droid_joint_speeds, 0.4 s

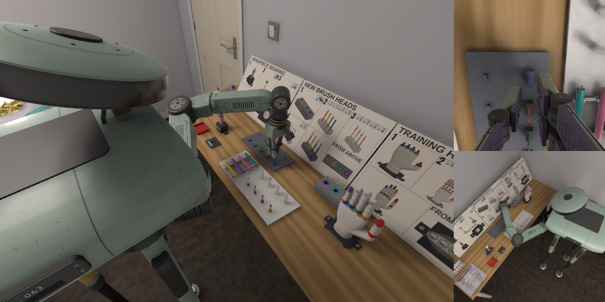R joints -70 100 80 113 77 96 52, 658 92 85, 0 0 -100, -99 12 0, 16. Torso joints 602. Base. Camera 123 -382 723, 40 63 -67, 81 -58 -7

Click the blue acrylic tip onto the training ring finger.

[0.00, -0.02, 0.03, 0.01, 0.02, -0.02, 0.00, 0.87, 0.000, 0.000, 0.000, 0.000]
